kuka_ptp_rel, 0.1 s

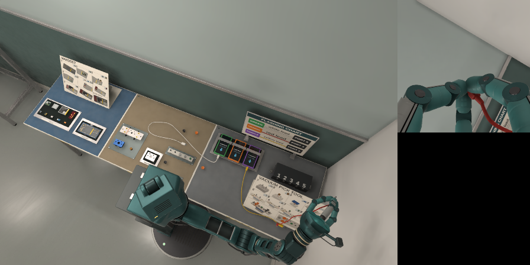R joints 2 78 85 80 -50 159, 627 202 853, 40 91 -9, -3 -8 -100, 0, tips 0 -3 150, 10 6 151, -8 5 151. Torso joints 825. Base. Camera 286 -122 1848, -18 36 -91, 92 38 -3

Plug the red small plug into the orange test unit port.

GRIP(1.6)
